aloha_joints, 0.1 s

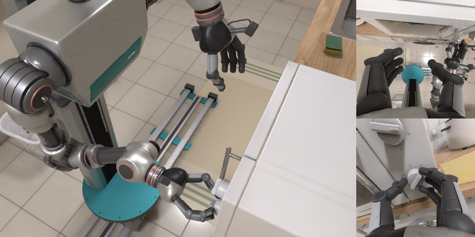R joints -13 -3 -17 129 -34 -30 133, 551 -221 97, 100 -1 0, -1 -94 -34, 36, tips 0 -26 145, 23 15 144, 0 28 147, -23 13 143. L joints 128 17 -98 100 -75 84 -9, 468 6 305, 37 -1 -93, -1 -100 0, 54, tips 0 37 145, 23 -35 147, 0 -35 146, -23 -35 146. Torso joints 708. Camera 619 -527 805, -30 56 -78, 88 47 0
[2.241, 0.293, -1.707, 1.754, -1.310, 1.466, -0.152, 0.42, 0.000, 0.037, 0.145, 0.023, -0.035, 0.147, 0.000, -0.035, 0.146, -0.023, -0.035, 0.146, -0.219, -0.059, -0.296, 2.247, -0.595, -0.525, 2.322, 0.29, 0.000, -0.026, 0.145, 0.023, 0.015, 0.144, 0.000, 0.028, 0.147, -0.023, 0.013, 0.143, 0.708]

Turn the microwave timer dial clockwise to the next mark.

[2.240, 0.293, -1.708, 1.753, -1.310, 1.465, -0.153, 0.43, 0.000, 0.037, 0.145, 0.023, -0.035, 0.146, 0.000, -0.035, 0.146, -0.023, -0.035, 0.146, -0.295, -0.060, -0.308, 2.301, -0.628, -0.507, 2.333, 0.32, 0.000, -0.029, 0.144, 0.023, 0.022, 0.145, 0.000, 0.033, 0.147, -0.023, 0.019, 0.144, 0.708]
